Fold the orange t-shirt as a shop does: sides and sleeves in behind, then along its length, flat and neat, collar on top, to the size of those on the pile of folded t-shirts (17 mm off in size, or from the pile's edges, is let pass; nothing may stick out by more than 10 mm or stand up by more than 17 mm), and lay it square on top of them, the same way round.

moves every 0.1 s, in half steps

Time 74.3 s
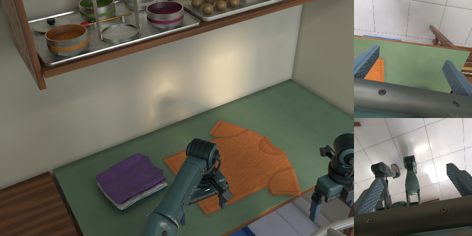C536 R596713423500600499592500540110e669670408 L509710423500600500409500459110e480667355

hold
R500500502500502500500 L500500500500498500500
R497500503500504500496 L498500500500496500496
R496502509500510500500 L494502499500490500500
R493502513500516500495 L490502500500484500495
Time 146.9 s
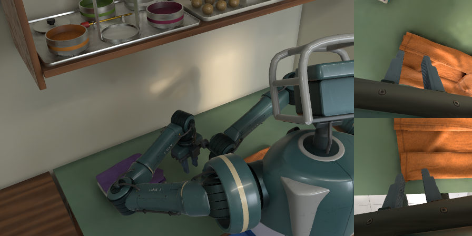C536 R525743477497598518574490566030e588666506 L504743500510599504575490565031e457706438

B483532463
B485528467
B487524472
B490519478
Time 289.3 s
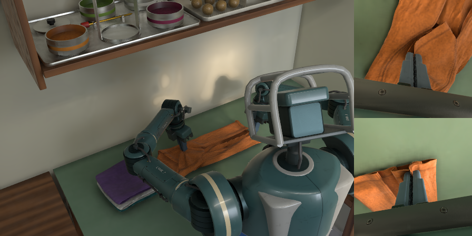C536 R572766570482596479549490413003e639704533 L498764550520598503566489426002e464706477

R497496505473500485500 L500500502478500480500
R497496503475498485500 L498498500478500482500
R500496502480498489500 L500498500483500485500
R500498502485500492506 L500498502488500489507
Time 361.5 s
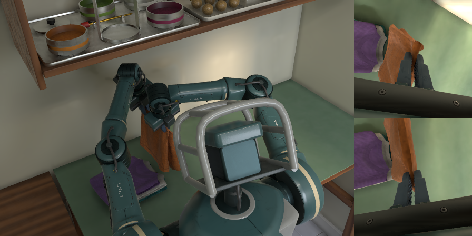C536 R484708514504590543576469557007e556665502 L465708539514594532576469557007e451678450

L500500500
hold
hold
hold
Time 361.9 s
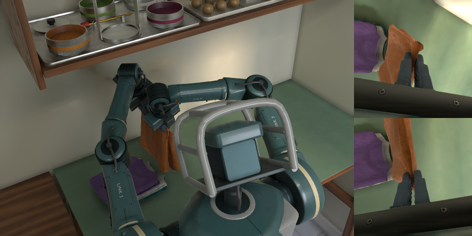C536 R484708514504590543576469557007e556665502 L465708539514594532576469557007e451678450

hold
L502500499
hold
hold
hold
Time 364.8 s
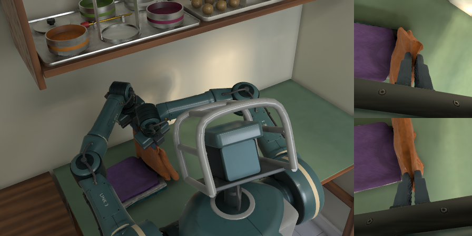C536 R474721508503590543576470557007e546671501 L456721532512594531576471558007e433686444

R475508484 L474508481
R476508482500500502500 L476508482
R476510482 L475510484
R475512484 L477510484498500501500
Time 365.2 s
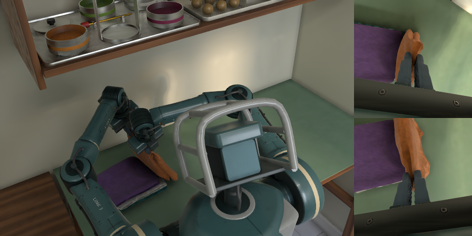C536 R469723504502590543577471557007e541672499 L450723528512594531576471558007e427687440

R475514484500498500500 L477512484
R477512484 L477514484
R479512485 L477514484
R481512485500500502500 L479512485
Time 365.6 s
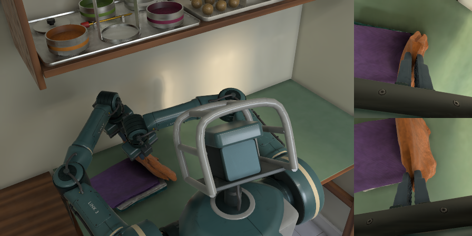C536 R464726500502590543576471558007e535673497 L446726524512595530577472558007e423689436

R483512487 L483510487
R484510490 L486510490500498502500
R488508491 L488508491
R491506494 L489506493500500500500
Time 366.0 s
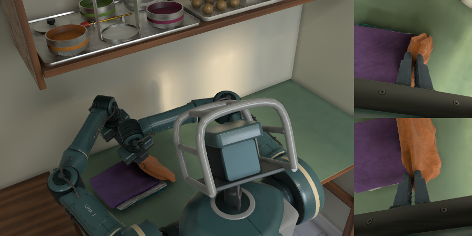C536 R461728498501591542576472558007e532675495 L443728522511595530576473559007e420690434

R495504495 L493504496
R497502497 L497502497
hold
L500500500
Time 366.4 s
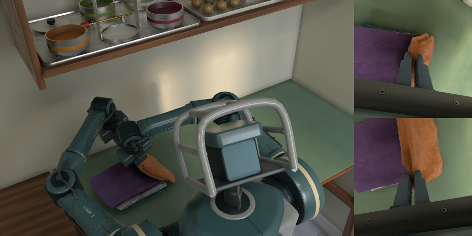C536 R460729497501591542576472558007e531675495 L442729521511595530576473558007e419690433

R500500500
hold
hold
hold
hold
hold
R500500500
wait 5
R498502500 L499502498
R497502497 L497502497
R493506494 L491506494
R488508491 L489508493
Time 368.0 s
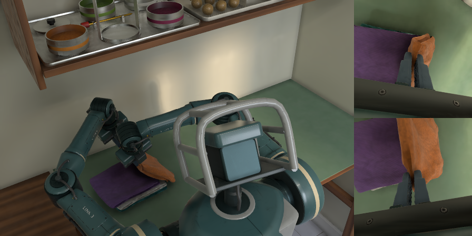C536 R460729497501591542576472558007e531675495 L441729521511595530576473558007e418691432

R484512488 L486512490
R481514487 L483516487
R481518487498500500500 L479520485
R479520485 L479520485
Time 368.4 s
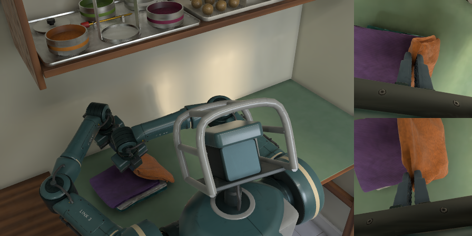C536 R456732494501591542576472558007e527677492 L437732518511595530576473558007e415693429

R479520485 L479522485
R478522482 L479522486
R479522485 L479522486
R481524485 L481524487
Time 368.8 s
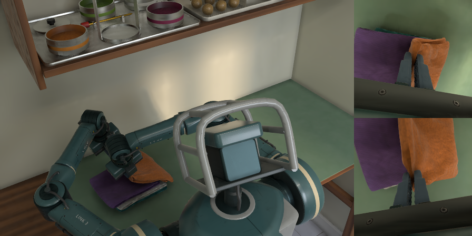C536 R451737490501591541576472558007e522680489 L433737515511595530576473558007e412695426

R481524487 L481524485
R481526487 L483524485
R483526487 L483526487
R484526488 L484528488
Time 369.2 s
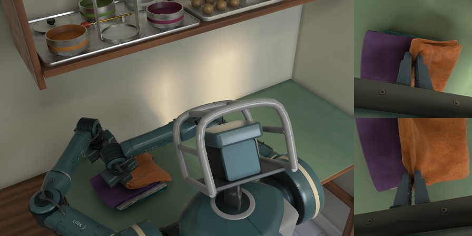C536 R448742487501591542576472558007e518683486 L429742512511595530576473558007e409698422

R484526488 L482528489
R484528488 L484528490
R486526490 L488526491
R490524491 L488524491
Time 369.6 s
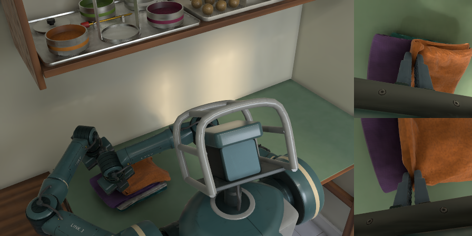C536 R445748485501591542576472558007e515687484 L426748509511595530576473558007e407701419

R491520494 L489520493
R493518494 L493518496
R495512497 L497512497
R497508497 L497508497
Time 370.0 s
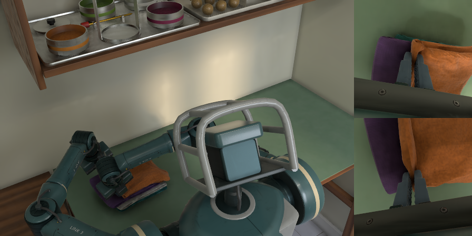C536 R443751484501591542576472558007e513689482 L425751508511595530577473558007e406702418

hold
L498504501500500500500
hold
hold
L500504500
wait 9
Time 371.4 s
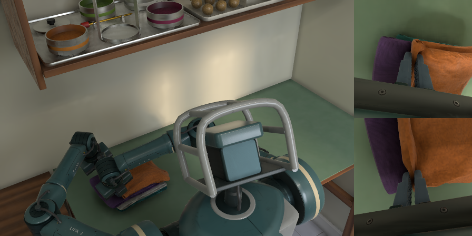C536 R443751484502591542576472558007e513689482 L425752508511595530577472558007e406703417

R498504500497500503500 L500502500500500502500
R498502500495502505506 L498500500497500503506
R497500497492500508500 L496500499494500509500
R495500497491500512507 L496498499491500512508
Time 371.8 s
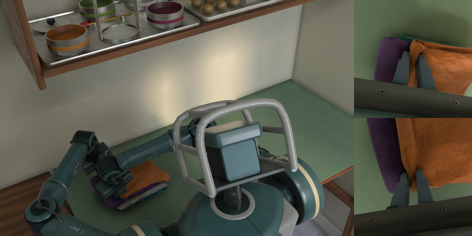C536 R442752483498592538578477559018e514689483 L424752508507596528578477559017e407702418

R495498497490500516500 L495496497490500514500
R495498497487500517508 L495500497487500517508
R493498496485500519500 L493500496487500519500
R493500496485500519508 L493498494487500519508
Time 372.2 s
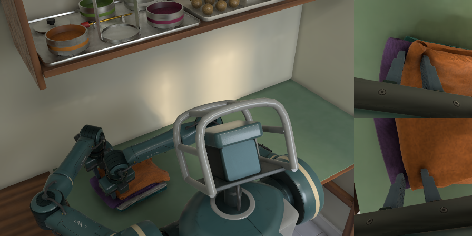C536 R441751482486595529580493560033e519690489 L423751507495598519580492560032e409699423

R493498494487500519500 L491498494487500519500
R491496494487500519507 L493498494485500519507
R493496496487500519500 L493498496487500519500
R493498496488500516503 L493496496488500516503
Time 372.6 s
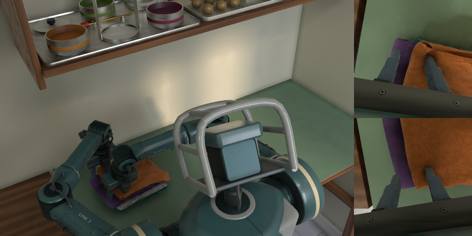C536 R440750481473594520580510560046e524691494 L421751506482598509580509560046e413696427

R495498497491500512500 L495496497491500512500
R497498497494500509500 L497498497494500509500
R498498500497500505500 L498500500497500505500
hold
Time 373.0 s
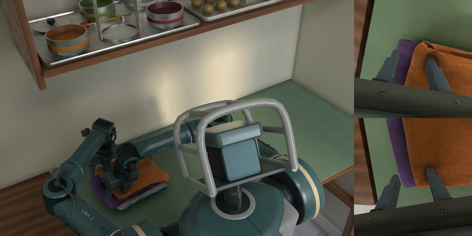C536 R439750481468593516579516559046e527693496 L421750505477597504579516559046e415695430

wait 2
R500502500
R498504500 L500504500
R498506501 L498508500
L498510500
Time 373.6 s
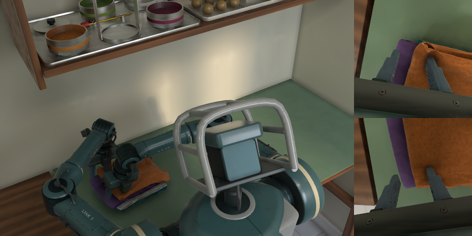C536 R439751481468593516579516559046e527693496 L421751505477597504579516559046e415695430

R500502500
hold
L498504500
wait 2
R498502500
L496502499
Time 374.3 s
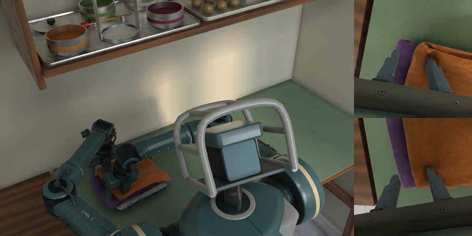C536 R439751481468593516579516559046e527693496 L421751505477597505579515559046e415695430

R496502499 L494504499
R492502498 L493504496
R491502496 L491502496
R491502494 L491502496
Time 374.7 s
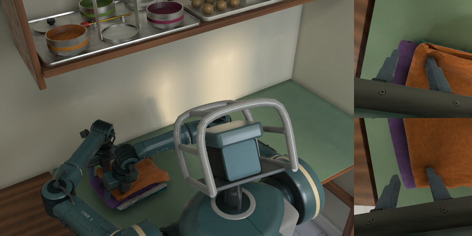C536 R438751480469593516579516559046e526693495 L420751505477597505579515559046e415695429

R491502494 L491502496
R491500496 L489502493
R489500495 L489502493
R489500495 L489502495
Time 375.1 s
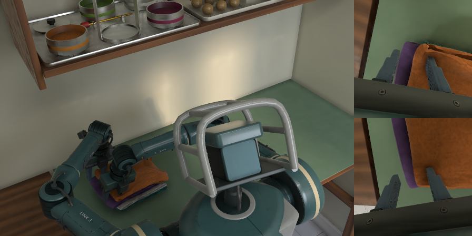C536 R436751479469594516579516559046e524693494 L418751504477597505579516560046e413695428

R489502493 L489502495
R491500496 L489502495
R491500496 L491502494
R491500496 L491502494
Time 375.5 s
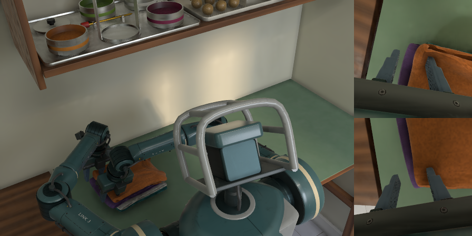C536 R434750478468593516579516559046e523693493 L416751502477597505579516560046e412695427

R491502496 L491502496
R493500496 L492502498
L494502499
R498502500
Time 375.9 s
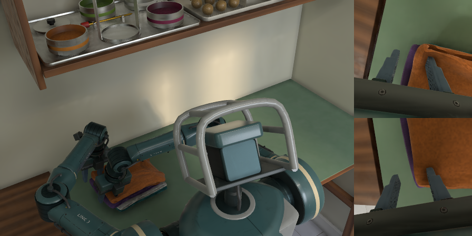C536 R433750477468593516579516559046e522693492 L415751502477597505579516559046e412695426

R498502500
hold
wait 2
R498498500 L498498500
R500494500 L498494500500500500500
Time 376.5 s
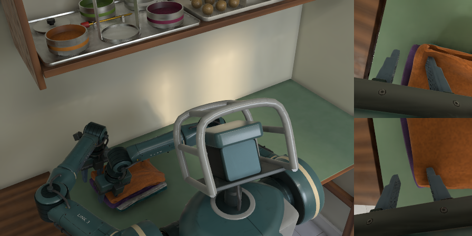C536 R433750477468593516579516559046e521693491 L414751502477597504579516559046e412695426

R500488500499500498500 L500486500
R502480500499500496500 L502478500502500499500
R502472500500500494500 L504472501503500497500
R505468503498500491500 L505466503503500497500
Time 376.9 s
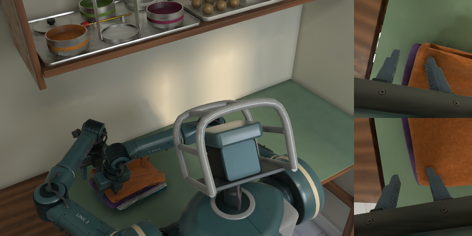C536 R433746477471594516579514559046e521691491 L415747502479598506579514560046e411694425

R513466505498500491500 L511464507503500497500
R520464509498498491500 L518462511503500495500
R525464515498498491500 L523462514503500495500
R529468515496500491500 L527466517503500495500
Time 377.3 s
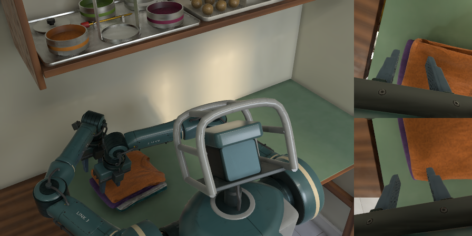C536 R437739479477596514579510560046e522687491 L418739504482598508579510560046e412691426

R531472516499500489500 L531472518503500495500
R533476516499500489500 L533474518503500495500
R533478516498500491500 L530476520503500495500
R535480517498500491500 L532480520503500495500
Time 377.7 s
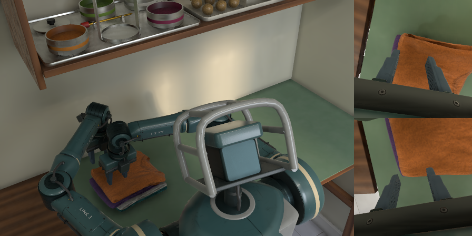C536 R443733483484598513580505560046e525684493 L424733508486598511580505560046e416688430

R535484517498498491500 L532484520503500497500
R532488514498498491500 L530486520503500497500
R526490513498500493500 L525490516503500497500
R522494512500500494500 L521494514503500497500
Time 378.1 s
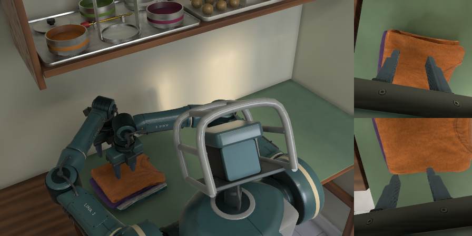C536 R450730486489599511580502560046e529682496 L430730512488598513580502560046e419687433

R514496510499500496500 L514496510
R509498504 L509498506
hold
R502500500 L500500500
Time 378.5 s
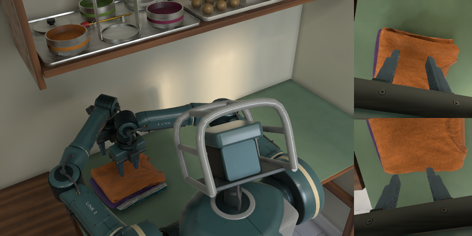C536 R452730487491599511580500560046e530682496 L432730514489598514580501560046e421687434

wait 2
R496502499500500500494 L496500499500500500494
R493502496500500500488 L493502496500500500489
R487504493502500500500 L487502493
R484504490501500502492 L484504488500500500494
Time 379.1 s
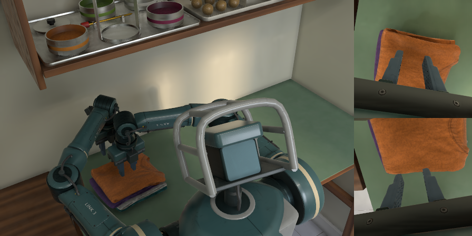C536 R451730487491599511580500560034e529682496 L431730513489598514580501561035e420687434

R476506488501500504500 L477506484
R471508485501500504495 L472510481500500500494
R466514481503500505500 L466514479
R464518481502502507494 L463516476500500500494
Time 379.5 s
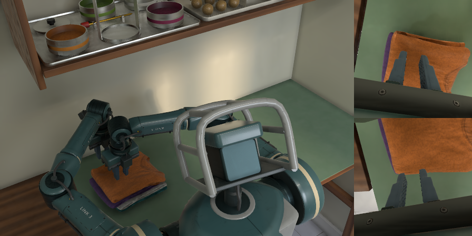C536 R445732483488599512580502560023e525683493 L425732509489598514580501560023e415688429

R462520480502500507500 L463520476
R462522480504500507494 L463522476500500500495
R464524481504500507500 L465524477
R464528481502500507496 L465528475500500498496
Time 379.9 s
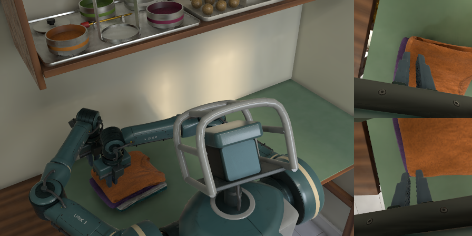C536 R437737479483597515580505560011e520685488 L418736504489598514580500560012e410691423

R466532481502500507500 L465532477
R467536482502502507495 L464536479500500500494
R473538485502502507500 L472540481
R476542488502500507500 L477542484
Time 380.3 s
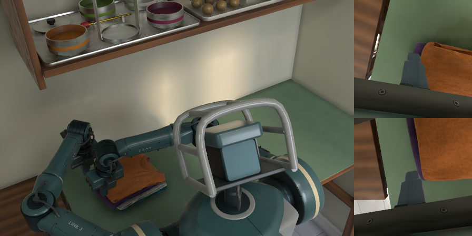C536 R431744475479596517580507560000e515689484 L411744499489598514580500560000e406695417

R483544492502500509500 L482542489
R489542493502500507500 L487544493
R495538497502500507500 L493540496
R495534497503500505500 L497538497
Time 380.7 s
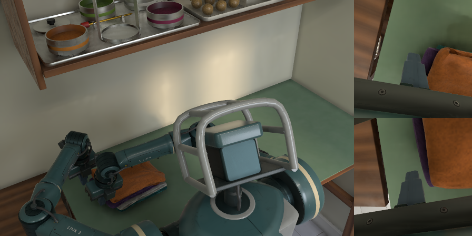C536 R428753473474595518580510560000e514694484 L408753497489598514580500560000e404699415

R499530498501500504500 L498530500
R499524498501500502500 L499524498
R500516500501500502500 L498516500
R500510500 L500510500
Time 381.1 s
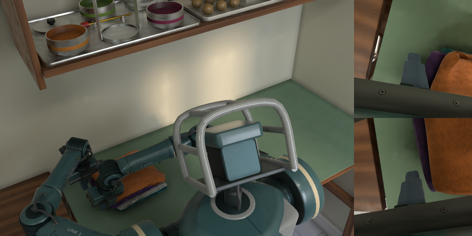C536 R428758473472594519579512560000e514697484 L408758496489598514580500560000e404701414

hold
R501502502 L502502500
R503500503500500498500 L503500503502502499500
R505500503 L505500503
